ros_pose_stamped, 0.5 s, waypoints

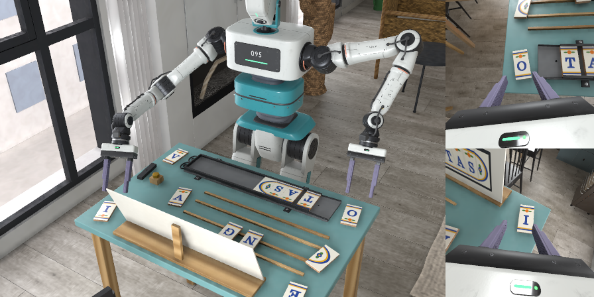R 738 -270 66, 59 24 -77, 37 -93 0, 70. L 315 514 66, 52 8 -85, 15 -99 0, 70. Base. Camera 1787 922 1168, -71 -47 -52, -54 84 -4
right_pose: {position: {x: 0.7383, y: -0.2698, z: 0.0658}, orientation: {x: -0.923, y: -0.177, z: -0.335, w: 0.067}}
right_gripper: {position: 0.0701}
left_pose: {position: {x: 0.3150, y: 0.5138, z: 0.0660}, orientation: {x: -0.960, y: -0.073, z: -0.271, w: 0.023}}
left_gripper: {position: 0.0701}
base: {forward: 0.0000, left: 0.0000, turn_left: 0.000}

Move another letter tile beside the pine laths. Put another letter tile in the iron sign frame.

right_pose: {position: {x: 0.7386, y: -0.2694, z: 0.0666}, orientation: {x: -0.923, y: -0.177, z: -0.335, w: 0.066}}
left_pose: {position: {x: 0.3144, y: 0.5142, z: 0.0657}, orientation: {x: -0.959, y: -0.069, z: -0.276, w: 0.019}}
base: {forward: 0.0270, left: 0.0000, turn_left: -0.001}
